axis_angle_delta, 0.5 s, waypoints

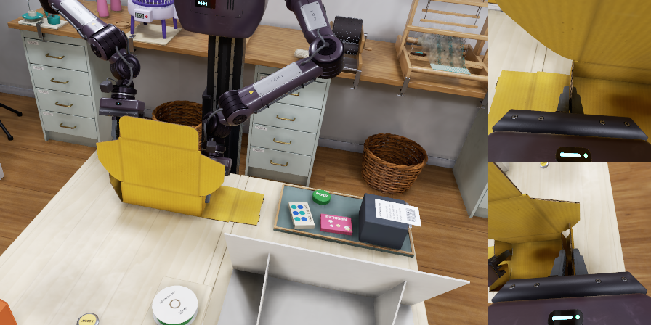R 516 -178 149, 53 6 -85, -2 -100 -8, 15. L 550 73 32, 56 -1 -83, 0 -100 1, 2. Base. Camera 1446 263 804, -81 -8 -57, -15 99 8

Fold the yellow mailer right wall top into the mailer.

right position: 0.0 -11.3 -3.7; rotation: 1.00 -0.02 0.01 34.0; gripper: 4.0
left position: -0.2 -0.1 -1.2; rotation: 0.26 0.95 -0.17 2.3; gripper: 0.0
base: 0.0 0.0 0.0
